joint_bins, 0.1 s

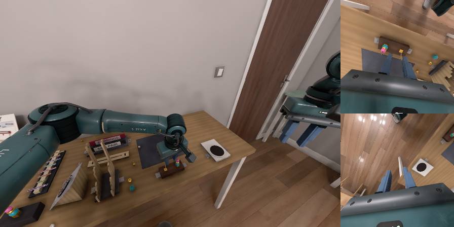R joints 95 79 -66 115 -76 115 -116, 350 -373 300, 1 0 -100, 42 91 1, 31. L joints 93 9 -101 95 -97 82 -68, 436 -19 114, 14 6 -99, -44 90 -1, 28. Torso joints 437. Base. Camera 119 -4 538, 86 -3 -52, -4 -100 0

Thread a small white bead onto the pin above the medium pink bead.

128 128 128 128 128 128 128 74 129 141 126 147 126 127 129 64 128 128 128 128
